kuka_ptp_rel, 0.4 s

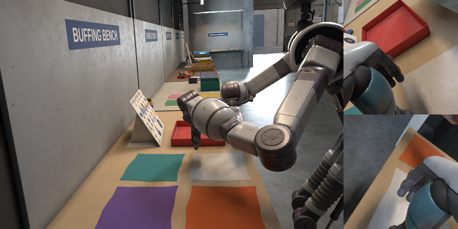R joints 74 24 -78 124 66 -68 -12, 382 164 94, 0 0 -100, -24 97 0, 62, tips 22 16 153, 30 98 155, 6 98 154. L joints 47 53 -31 116 81 -73 -36, 572 208 98, 0 0 -100, -24 97 0, 59, tips 21 -18 154, 30 -98 154, 6 -98 154. Torso joints 490. Base. Camera 208 1539 586, 33 -91 -24, -94 -33 -5

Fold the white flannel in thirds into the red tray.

R: PTP_REL {A1 -2.24, A2 0.90, A3 -1.45, A4 -1.53, A5 -1.94, A6 2.09, A7 -2.28}
R: GRIP(60.5)
R: SET_thumb({thumb_x 0.1, thumb_y -3.8, thumb_z 0.0})
R: SET_index({index_x 0.0, index_y 2.9, index_z 0.0})
R: SET_middle({middle_x 0.0, middle_y 1.2, middle_z 0.0})
L: PTP_REL {A1 -1.59, A2 -1.11, A3 -1.19, A4 -2.08, A5 -1.41, A6 1.77, A7 -2.57}
